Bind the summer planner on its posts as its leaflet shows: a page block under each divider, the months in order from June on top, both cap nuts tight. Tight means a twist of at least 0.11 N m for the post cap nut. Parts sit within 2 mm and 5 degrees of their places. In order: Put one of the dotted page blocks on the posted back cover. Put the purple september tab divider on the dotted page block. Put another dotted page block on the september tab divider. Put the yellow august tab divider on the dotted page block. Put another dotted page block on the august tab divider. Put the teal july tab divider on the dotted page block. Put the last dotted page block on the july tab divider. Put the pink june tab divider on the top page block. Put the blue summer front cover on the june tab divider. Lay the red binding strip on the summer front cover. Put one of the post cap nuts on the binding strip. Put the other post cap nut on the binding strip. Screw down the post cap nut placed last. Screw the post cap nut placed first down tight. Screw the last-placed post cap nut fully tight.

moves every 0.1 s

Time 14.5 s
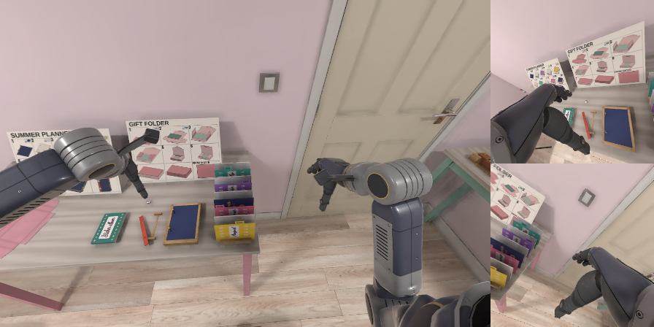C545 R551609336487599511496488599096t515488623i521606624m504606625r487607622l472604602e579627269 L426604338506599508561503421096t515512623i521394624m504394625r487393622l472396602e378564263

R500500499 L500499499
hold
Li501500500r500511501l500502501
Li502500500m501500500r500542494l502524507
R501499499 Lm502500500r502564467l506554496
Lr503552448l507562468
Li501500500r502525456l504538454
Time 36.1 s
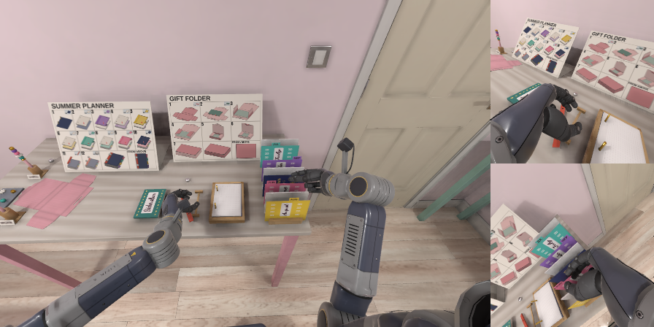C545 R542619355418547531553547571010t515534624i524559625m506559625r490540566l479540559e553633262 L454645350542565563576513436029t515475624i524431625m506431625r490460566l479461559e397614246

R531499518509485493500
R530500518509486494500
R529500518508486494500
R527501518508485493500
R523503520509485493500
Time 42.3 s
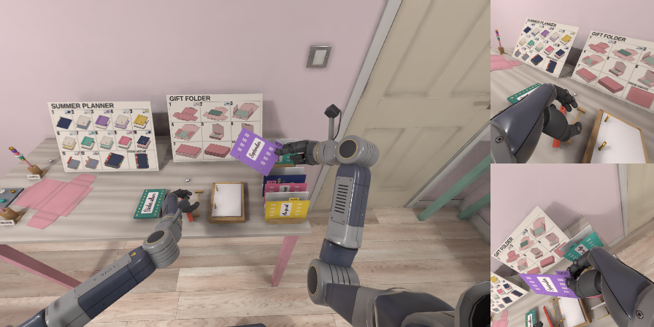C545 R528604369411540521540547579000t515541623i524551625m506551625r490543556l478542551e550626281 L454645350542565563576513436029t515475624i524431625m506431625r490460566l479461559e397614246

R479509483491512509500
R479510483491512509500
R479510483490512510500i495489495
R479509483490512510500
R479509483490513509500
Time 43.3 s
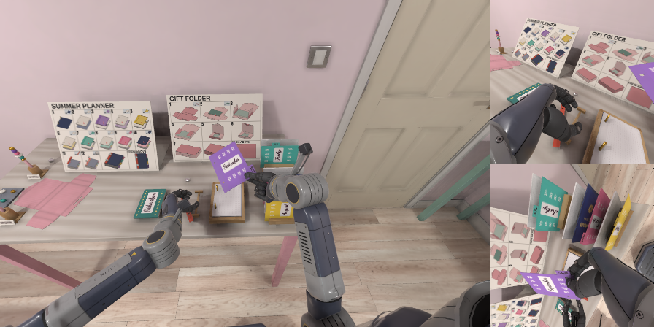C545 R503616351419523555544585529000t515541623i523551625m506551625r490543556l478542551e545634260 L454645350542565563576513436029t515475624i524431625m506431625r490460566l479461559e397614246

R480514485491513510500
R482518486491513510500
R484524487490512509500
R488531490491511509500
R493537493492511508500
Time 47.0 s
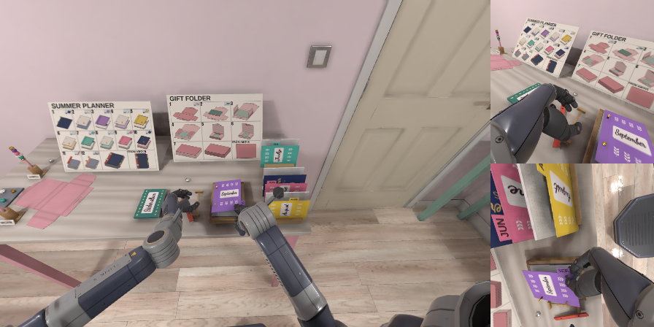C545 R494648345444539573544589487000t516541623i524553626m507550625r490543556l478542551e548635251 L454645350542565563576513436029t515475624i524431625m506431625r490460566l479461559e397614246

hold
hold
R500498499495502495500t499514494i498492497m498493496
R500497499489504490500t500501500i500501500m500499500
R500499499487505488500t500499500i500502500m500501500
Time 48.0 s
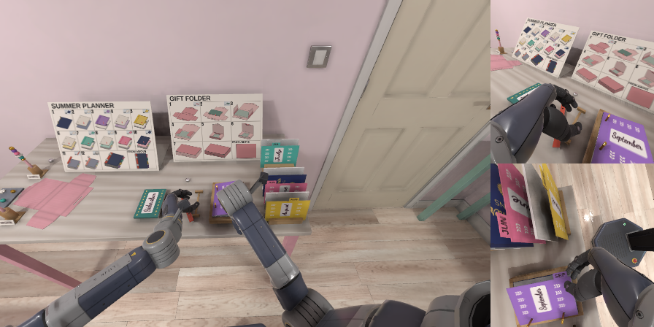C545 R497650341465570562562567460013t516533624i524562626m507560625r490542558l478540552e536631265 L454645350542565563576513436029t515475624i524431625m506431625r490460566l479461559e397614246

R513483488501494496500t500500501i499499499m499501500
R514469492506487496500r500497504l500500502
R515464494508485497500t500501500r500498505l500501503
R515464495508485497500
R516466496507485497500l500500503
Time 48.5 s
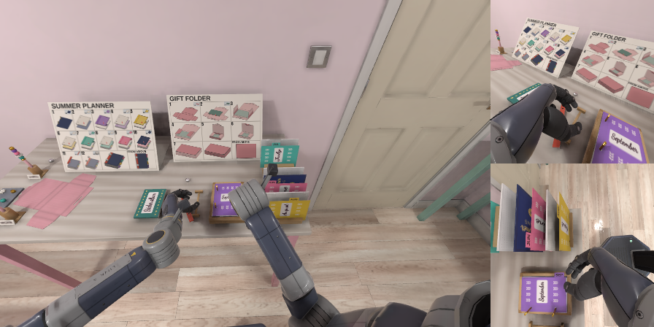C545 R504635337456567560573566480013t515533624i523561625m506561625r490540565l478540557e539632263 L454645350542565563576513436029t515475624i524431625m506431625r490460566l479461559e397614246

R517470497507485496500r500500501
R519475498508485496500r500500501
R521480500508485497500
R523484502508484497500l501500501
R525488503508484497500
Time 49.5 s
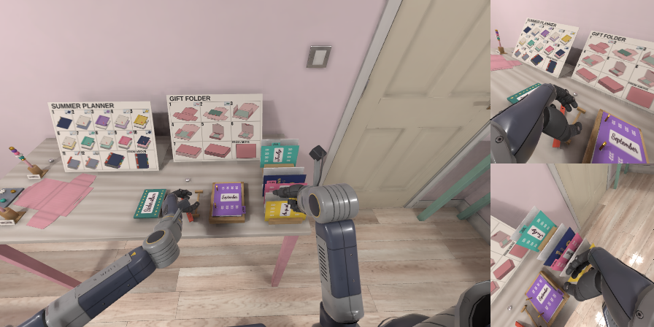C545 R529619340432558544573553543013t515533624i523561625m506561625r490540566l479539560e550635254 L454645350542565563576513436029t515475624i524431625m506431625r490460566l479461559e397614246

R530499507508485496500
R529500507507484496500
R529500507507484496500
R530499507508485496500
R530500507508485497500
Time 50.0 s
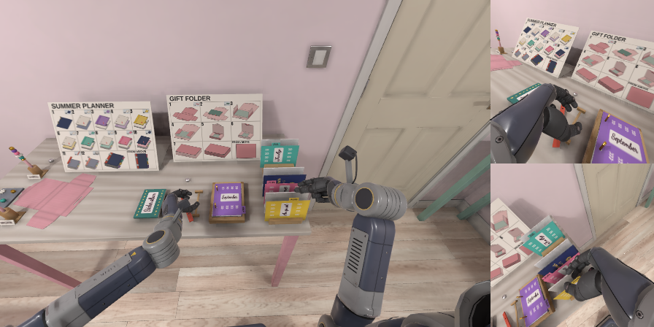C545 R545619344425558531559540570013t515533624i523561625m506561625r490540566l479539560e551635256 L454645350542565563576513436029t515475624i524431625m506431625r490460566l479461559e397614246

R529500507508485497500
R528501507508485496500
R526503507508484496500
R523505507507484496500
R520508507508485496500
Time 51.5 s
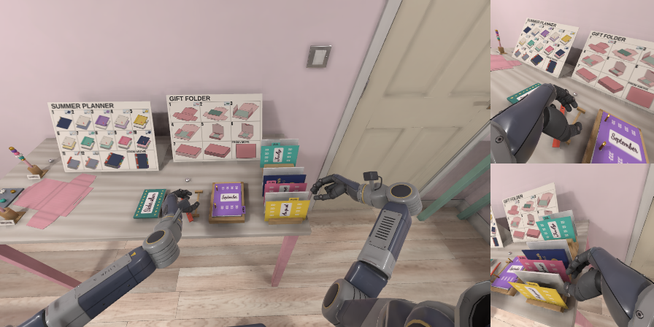C545 R562638352423564499503506600013t515533624i523561625m506561625r490540566l479539560e558631270 L454645350542565563576513436029t515475624i524431625m506431625r490460566l479461559e397614246

hold
hold
R494500499501500499500
R487501499501500498500
R485500498
R485500498
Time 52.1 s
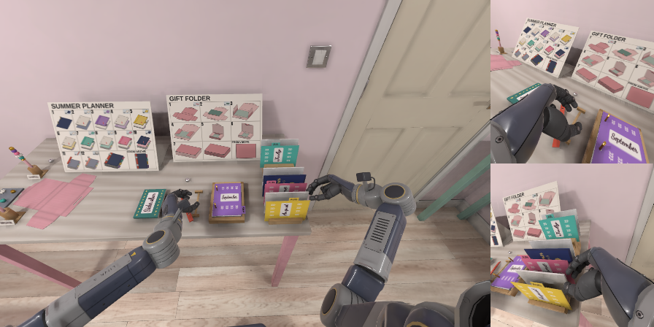C545 R558638352424565499503505600013t515533624i523561625m506561625r490540566l479539560e556632267 L454645350542565563576513436029t515475624i524431625m506431625r490460566l479461559e397614246

R487500499
R490500499
R494500499
R497500499
hold
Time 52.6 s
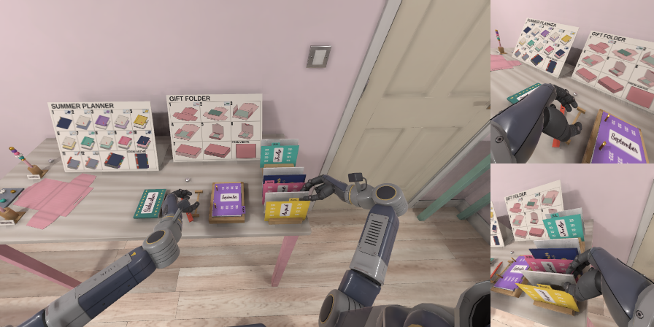C545 R553639352424565499504505600013t515533624i523561625m506560625r490540566l479539560e555633265 L454645350542565563576513436029t515475624i524431625m506431625r490460566l479461559e397614246

Rm500501501
hold
hold
hold
R499500499
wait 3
Rt500505500i500495500m500495500
hold
Ri500495500m500494499
Rt500504500i500495500m500494500
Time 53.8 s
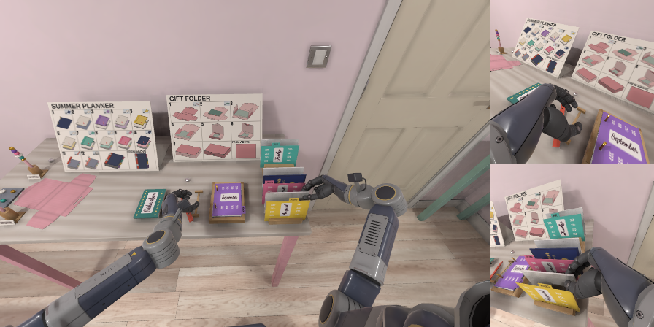C545 R553639352424565499503505600004t515537624i524556625m506556626r490540566l479539560e555633265 L454645350542565563576513436029t515475624i524431625m506431625r490460566l479461559e397614246

Rt500504500i500495500m500495500
Rt500501500i500497500m500499500
Rt501513495i499495497m500495496r500500498l500500499
Rt503525489i497490495m499490493r500500497l500500497
Rt504532484i496486493m499486491
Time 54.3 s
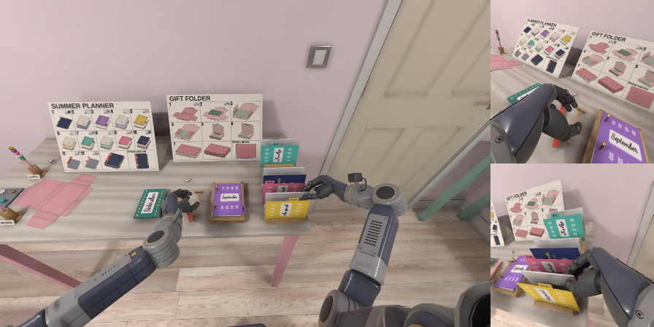C545 R553639352424565499503505600000t515539624i524553625m507553625r490540565l479539559e555633265 L454645350542565563576513436029t515475624i524431625m506431625r490460566l479461559e397614246

R500497500t504529485r500500497l501500497
R500495500t504529485i497485493m500485491r500500497l501501498
R500496499m504485492l501501498
Rr500500497l500500498
R501499499
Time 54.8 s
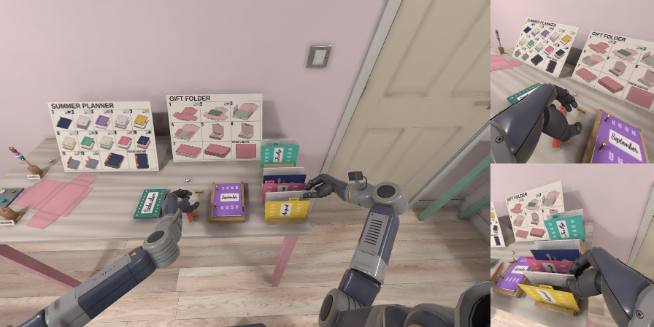C545 R553637352424565499503505600000t515540623i522553625m505553625r490540561l479540555e555633265 L454645350542565563576513436029t515475624i524431625m506431625r490460566l479461559e397614246

Rr500501497l500500498
hold
R500499499r500501498l500501498
R500492499
R500480500t504529486r500501498l500501498
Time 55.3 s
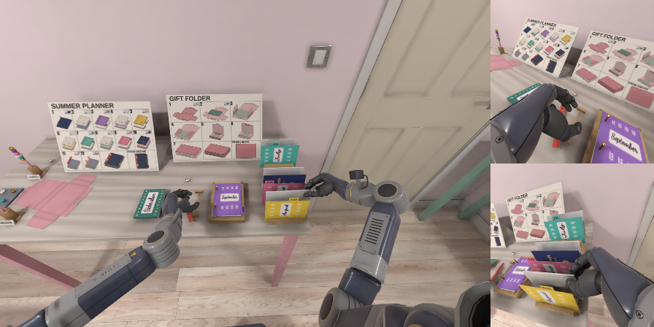C545 R553635352424565499503505600000t515540624i522554625m505553625r490541557l478541552e555632266 L454645350542565563576513436029t515475624i524431625m506431625r490460566l479461559e397614246

R500467501
R500457503
R499452504m500486492r499502499
R499451504500500501500
R494459502497503504500
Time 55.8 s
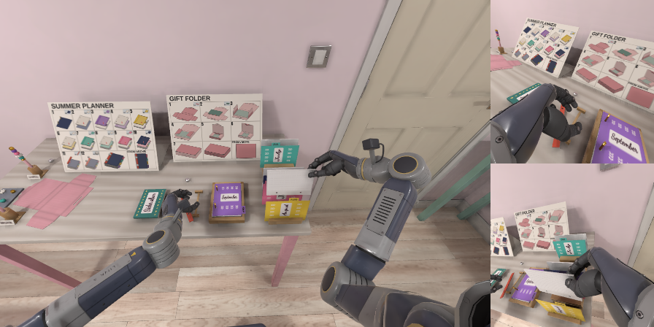C545 R552611355424565500505506600000t516540624i522554625m508552625r490543556l478541551e558628278 L454645350542565563576513436029t515475624i524431625m506431625r490460566l479461559e397614246

R486471499494507507500
R480485497492510510500
R479497495491511511500
R479503495491511511500t502529485
R479505495491512511500
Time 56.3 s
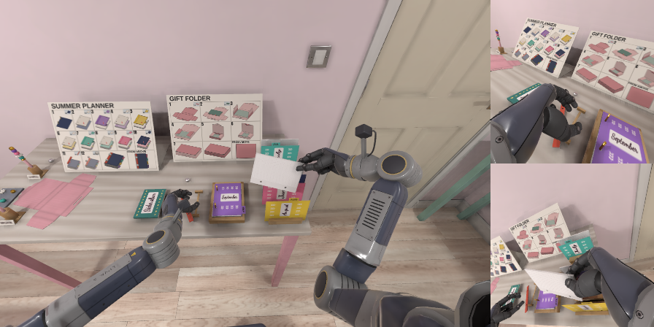C545 R542606353414551505519522596000t516540624i522554625m508552625r490543556l478541551e554628277 L454645350542565563576513436029t515475624i524431625m506431625r490460566l479461559e397614246

R479506494491512511500
R479507494491511511500
R479507494491511511500
R479506494491511510500
R478505494492511510500
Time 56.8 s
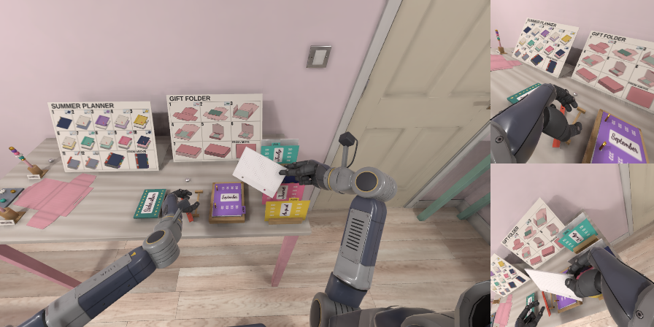C545 R529609351408534519534545582000t516540624i522554625m508552625r490543556l478541551e549633265 L454645350542565563576513436029t515475624i524431625m506431625r490460566l479461559e397614246

R478506494492512511500
R479506494491512511500
R479506494491511511500
R478506494491511511500
R478506494491512511500
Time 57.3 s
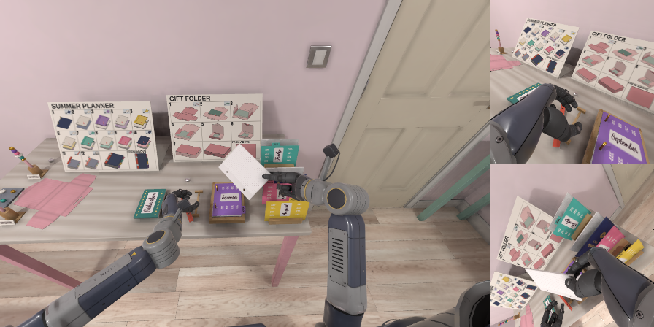C545 R517613349408520535539566565000t516540624i522554625m508552625r490543556l478541551e549635253 L454645350542565563576513436029t515475624i524431625m506431625r490460566l479461559e397614246

R478506494491512511500
R478506494491511511500t501529486m497486492
R479506494491511511500
R479507494491511511500
R479509494491511511500
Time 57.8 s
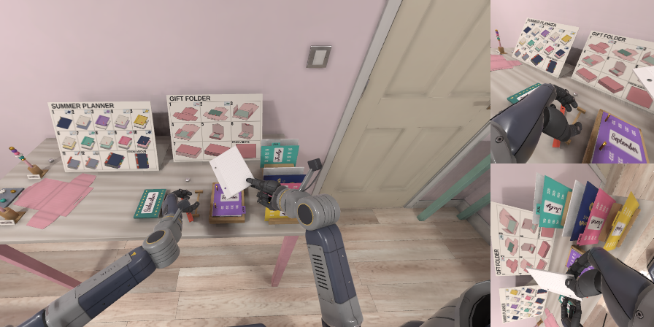C545 R505616347415509552535583543000t515540624i521554625m507552625r490543556l478541551e551635247 L454645350542565563576513436029t515475624i524431625m506431625r490460566l479461559e397614246

R480511494491512510500
R481514495491512510500
R482517495491511511500
R485524495491511511500
R490533496491511510500
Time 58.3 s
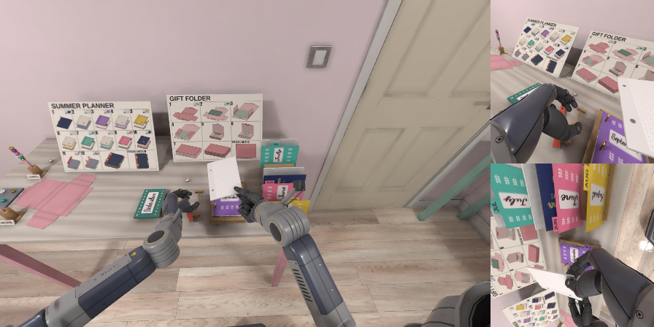C545 R495627345427504569525595521000t515540624i521554625m507552624r490543556l478541551e554635243 L454645350542565563576513436029t515475624i524431625m506431625r490460566l479461559e397614246

R494536497493509509500
R498536498494507507500
R500528498496505505500
R501516498498503503500
R501507499
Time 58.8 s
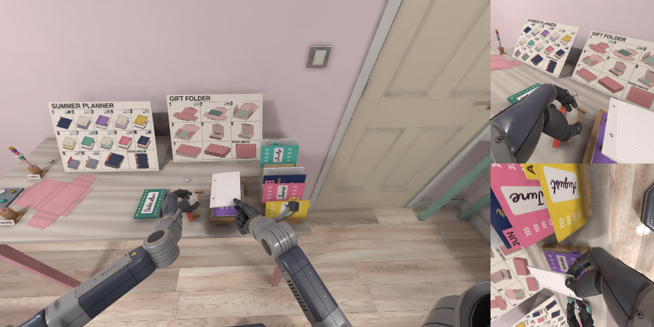C545 R494641345435503576517598511000t515540624i521554625m507552624r490543556l478541551e557635238 L454645350542565563576513436029t515475624i524431625m506431625r490460566l479461559e397614246

hold
Rt500529485i499486494
hold
hold
Ri498488495
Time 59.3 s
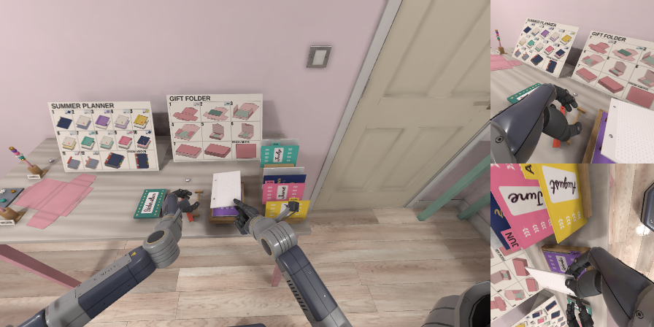C545 R494642345435503576517598511000t515540624i524553625m507552625r490543556l478541551e557635239 L454645350542565563576513436029t515475624i524431625m506431625r490460566l479461559e397614246

hold
hold
R501499499i497490496
hold
hold
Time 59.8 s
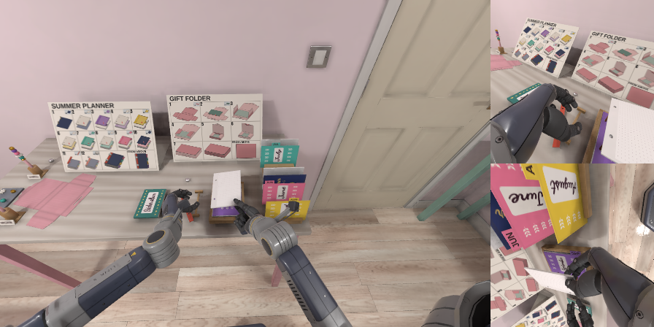C545 R495642345435503576517598511000t515540624i525553625m507553625r490543556l478541551e557635239 L454645350542565563576513436029t515475624i524431625m506431625r490460566l479461559e397614246

R501500499499500500500
R500505499495500500500
R500508499493499500500
R501508499495499499500
R501505500
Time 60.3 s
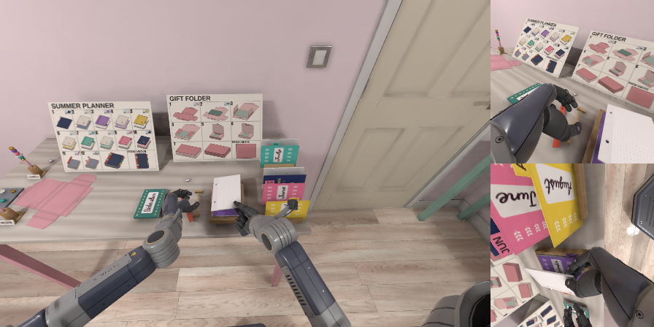C545 R495645345434510574518598503000t515540624i525553625m507553625r490543556l478541551e556635240 L454645350542565563576513436029t515475624i524431625m506431625r490460566l479461559e397614246

R500504500500500499500
R500505499500500498500t501530485
R500505499499501497500
R500504499497501496500
R499502499497500496500
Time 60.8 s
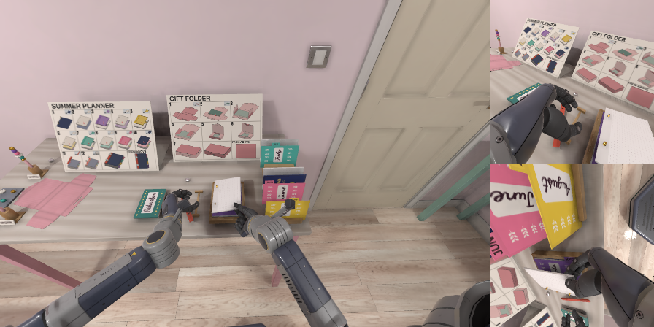C545 R494648345435516575524597500000t515540624i525553625m507553625r490543556l478541551e555635242 L454645350542565563576513436029t515475624i524431625m506431625r490460566l479461559e397614246

R499500500497500496500
hold
R501500499
Rt502530485i496489495
hold
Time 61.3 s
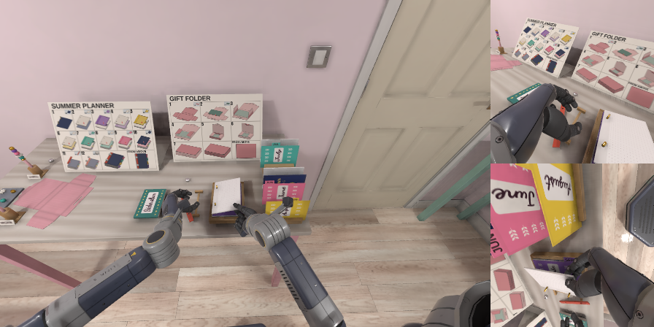C545 R494648345436519574526596498000t515540624i524553625m507553625r490543556l478541551e554635243 L454645350542565563576513436029t515475624i524431625m506431625r490460566l479461559e397614246

hold
R500498499494501495500t500516494i499494498m499493497
R499497499489503489500t500499500i501500500m500499500
R500498498487504487500t500498500i501501500m500501500
R501501497487503488500t500498500i500503500m500503500
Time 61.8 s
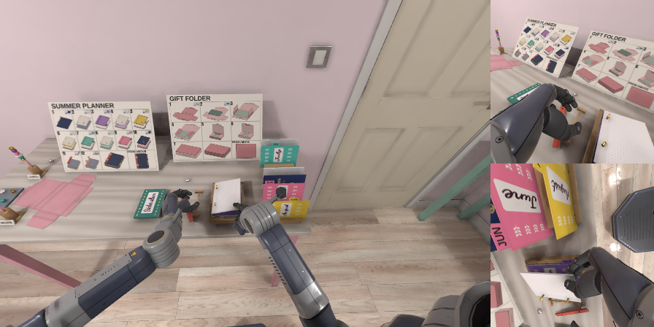C545 R494649345443540572540590482003t516537624i525555625m507554625r490543556l478541551e548635252 L454645350542565563576513436029t515475624i524431625m506431625r490460566l479461559e397614246

R503502496488503489500t499497499i500504499m500504499
R505503493490503491500i500503500
R509502489493502494500t500498500i500502500
R512497487497500496500
R514482489502494495500
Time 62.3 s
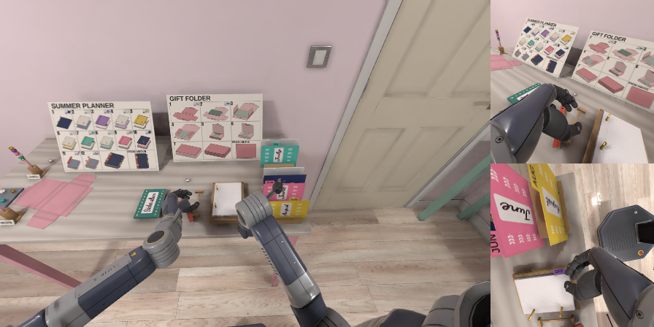C545 R499649340451556567552580470009t515534624i525559625m507557625r490543556l478541551e544634257 L454645350542565563576513436029t515475624i524431625m506431625r490460566l479461559e397614246

R515467492507488495500m500501500r500498504l500499503
R515460494509485495500i499500500m500502501r500499504
R516461495509484494500r500498507l501498506
R517465496509485494500t499500500r500500504l501499504
R519470497509485495500r500500504
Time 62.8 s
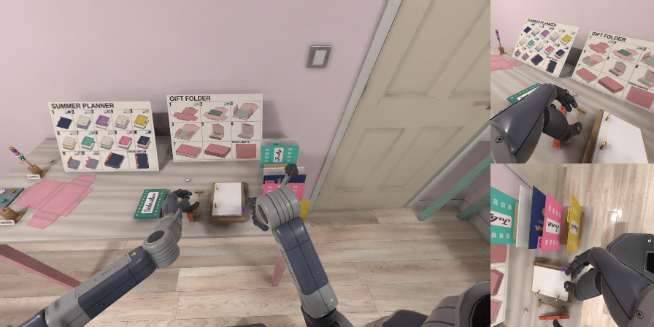C545 R507629337438551560564577500010t515534624i524559625m507559625r490541562l478539557e546634256 L454645350542565563576513436029t515475624i524431625m506431625r490460566l479461559e397614246

R522475498509485495500r500500502l500500502
R524480500509485494500m499500500r500500502
R526485502509485494500l500500502
R528490502509484495500r500500502
R530494503509484495500r500499501l501500501
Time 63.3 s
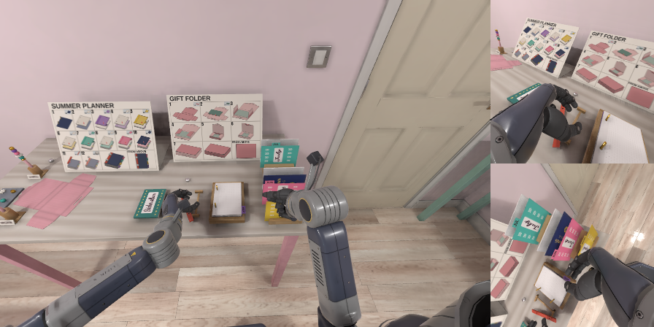C545 R521620338427549548567567532010t515534624i524559625m506559625r490541565l478539559e549635254 L454645350542565563576513436029t515475624i524431625m506431625r490460566l479461559e397614246

R531496504509485494500
R532497504510485494500r500499501
R532499505510485495500
R532500505509485495500
R532499505509484494500
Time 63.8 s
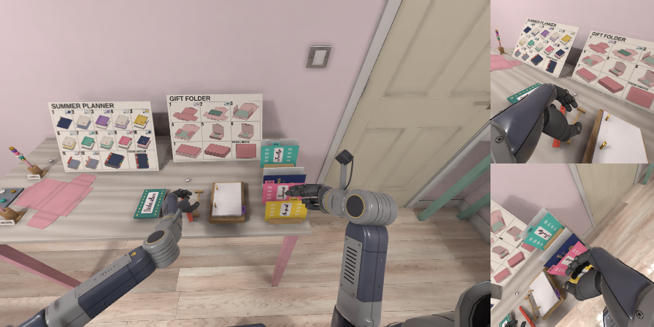C545 R538619340420550534559552561010t515534624i524559625m506559625r490540566l479539559e551635251 L454645350542565563576513436029t515475624i524431625m506431625r490460566l479461559e397614246

R532499505509484494500
R532500505509485494500
R531500505509485494500
R530500505509485494500
R529502504509485494500
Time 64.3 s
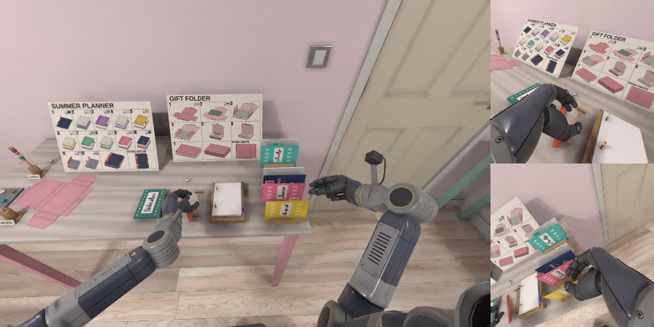C545 R555620343418554519542534584010t515534624i524559625m506559625r490540566l479539559e552634260 L454645350542565563576513436029t515475624i524431625m506431625r490460566l479461559e397614246

R527505504509484494500
R522510504509484495500
R517515504509485495500
R510522503509486494500
R503529502509486494500
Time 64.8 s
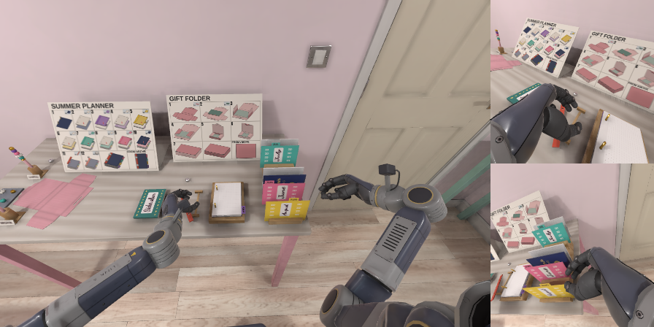C545 R564629345420560505517515597010t515534624i524559625m506559625r490540566l479539559e556632267 L454645350542565563576513436029t515475624i524431625m506431625r490460566l479461559e397614246

R497532500508487495500
R495529500506490496500
R496520500504494497500
R498510500503496498500
R499504499
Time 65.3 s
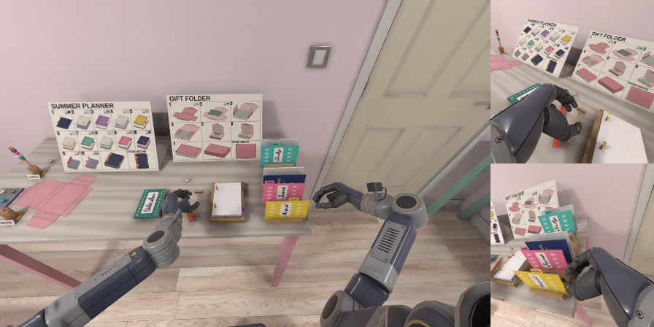C545 R562640345424564498503506600010t515534624i524559625m506559625r490540566l479539559e556633264 L454645350542565563576513436029t515475624i524431625m506431625r490460566l479461559e397614246

hold
hold
hold
hold
R493500499
R486500498
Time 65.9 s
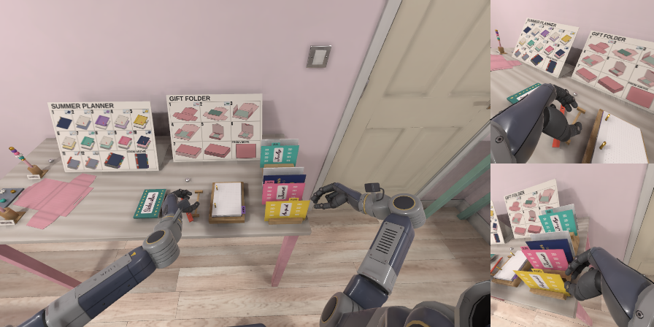C545 R560641345424565499503506600010t515534624i524559625m506559625r490540566l479539559e556633263 L454645350542565563576513436029t515475624i524431625m506431625r490460566l479461559e397614246

R483500498
R485500499
R487500499
R490499499
R494500498
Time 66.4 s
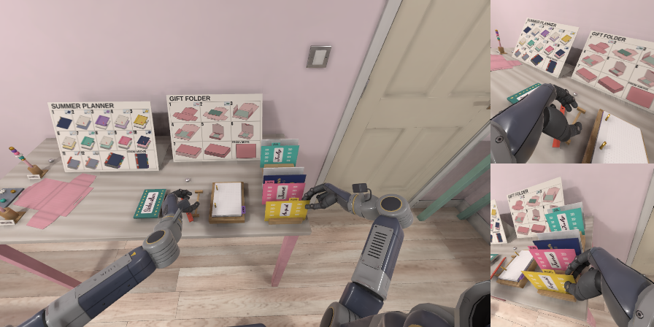C545 R553641345424565499503506600010t515534624i524559625m506559625r490540566l479539559e554634259 L454645350542565563576513436029t515475624i524431625m506431625r490460566l479461559e397614246

hold
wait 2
Rt500504500i500495500m500495500
hold
Rt500504500i500495500m500495500
Rt500504500i499495500m500495500
